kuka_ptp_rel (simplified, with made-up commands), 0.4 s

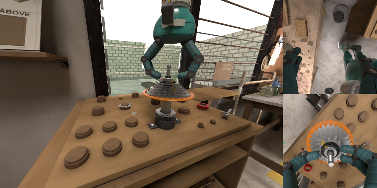R joints 108 90 -68 135 106 -87 31, 365 -235 146, 1 1 -100, 77 63 2, 42, tips 0 -30 129, 12 29 131, -12 29 131. L joints 59 137 -7 111 -39 102 -64, 301 367 361, 0 0 -100, 0 -100 0, 126, tips 0 75 145, 12 -74 147, -12 -74 147. Torso joints 404. Base. Head -30 16. Camera 180 -47 179, 83 -48 -27, -50 -87 0

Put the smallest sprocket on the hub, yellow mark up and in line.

R: PTP_REL {A1 4.38, A2 -3.17, A3 2.92, A4 -6.73, A5 4.66, A6 -5.97, A7 0.13}
R: GRIP(49.7)
R: SET_thumb({thumb_x 0.0, thumb_y -4.6, thumb_z 1.1})
R: SET_index({index_x 0.0, index_y 4.5, index_z 1.1})
R: SET_middle({middle_x 0.0, middle_y 4.4, middle_z 1.1})
L: PTP_REL {A1 -0.31, A2 -0.04, A3 0.18, A4 -0.12, A5 -0.04, A6 -0.05, A7 -0.03}
